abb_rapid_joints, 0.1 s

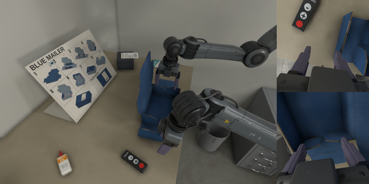R joints 29 -10 -14 69 -11 -99 -63, 568 -57 76, 0 1 -100, 100 2 0, 85. L joints 10 6 -11 97 52 -97 -36, 507 276 71, 21 1 -98, 7 -100 0, 57. Torso joints 539. Base. Camera 499 599 582, 24 -71 -66, -94 -33 2
T_ROB_R: MoveAbsJ [28.6,-10.3,-13.9,69.3,-11.3,-99.4,-62.7], vmax, fine, tool0;
T_ROB_R: g_MoveTo 85.2;
T_ROB_L: MoveAbsJ [10.4,6.4,-11.1,96.9,52.2,-96.7,-36.4], vmax, fine, tool0;
T_ROB_L: g_MoveTo 57.4;
Set_torso [539.0];
Set_base [0.0,0.0,0.0];

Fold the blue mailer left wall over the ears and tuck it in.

T_ROB_R: MoveAbsJ [27.9,-10.0,-14.2,69.3,-11.3,-98.8,-62.5], vmax, fine, tool0;
T_ROB_L: MoveAbsJ [13.6,2.6,-5.8,93.1,53.9,-100.5,-43.1], vmax, fine, tool0;
T_ROB_L: g_MoveTo 57.6;
